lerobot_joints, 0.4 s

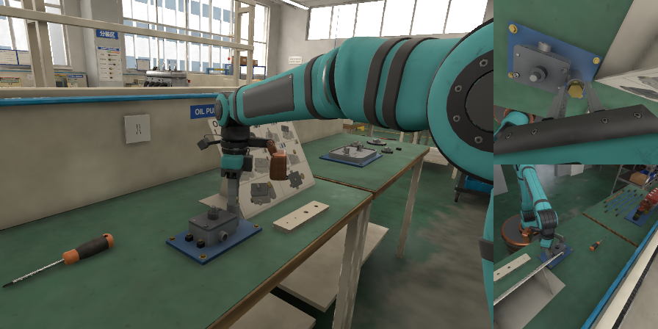R joints 30 15 87 0 78 123, 708 -368 88, 0 0 -100, 46 -89 0, 32. Camera 289 212 390, 53 -80 -28, -83 -56 4
{"j1.pos": 29.6, "j2.pos": 14.8, "j3.pos": 87.0, "j4.pos": -0.1, "j5.pos": 78.0, "j6.pos": 123.0, "grip.pos": 29}

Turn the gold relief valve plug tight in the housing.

{"j1.pos": 29.6, "j2.pos": 14.8, "j3.pos": 87.0, "j4.pos": -0.1, "j5.pos": 78.2, "j6.pos": 105.0, "grip.pos": 13}
